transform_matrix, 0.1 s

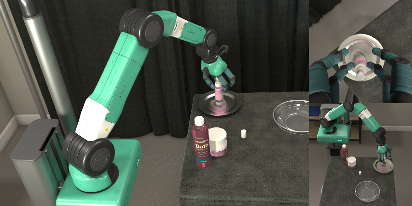R 414 506 88, 18 25 -95, 82 -58 0, 50, tips 18 -33 146, 18 33 146, -18 22 149, -18 -22 149. Camera 521 -832 1001, -22 78 -58, 97 17 -15
matrix: 0.548 0.817 0.179 0.414 0.778 -0.576 0.249 0.506 0.306 0.003 -0.952 0.088; gripper: 0.050; thumb: 0.018 -0.033 0.146; index: 0.018 0.033 0.146; middle: -0.018 0.022 0.149; ring: -0.018 -0.022 0.149

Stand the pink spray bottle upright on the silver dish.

matrix: 0.548 0.817 0.179 0.415 0.778 -0.576 0.249 0.506 0.306 0.003 -0.952 0.088; gripper: 0.044; thumb: 0.018 -0.030 0.146; index: 0.018 0.030 0.146; middle: -0.018 0.023 0.149; ring: -0.018 -0.023 0.149
